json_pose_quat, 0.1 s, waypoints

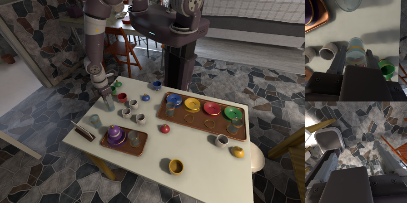R 278 -474 1098, 0 0 -100, 0 -100 0, 94. L 481 99 890, -1 0 -100, 4 -100 0, 46. Base. Camera 588 647 1433, -39 -54 -74, -79 62 -4
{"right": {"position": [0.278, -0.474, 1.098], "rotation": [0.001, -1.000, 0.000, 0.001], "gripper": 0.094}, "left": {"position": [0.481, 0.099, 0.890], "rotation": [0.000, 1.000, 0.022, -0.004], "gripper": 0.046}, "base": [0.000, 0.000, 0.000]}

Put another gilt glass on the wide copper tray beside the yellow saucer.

{"right": {"position": [0.278, -0.474, 1.099]}, "left": {"position": [0.468, 0.109, 0.913], "rotation": [0.000, 0.998, 0.057, -0.005], "gripper": 0.036}}
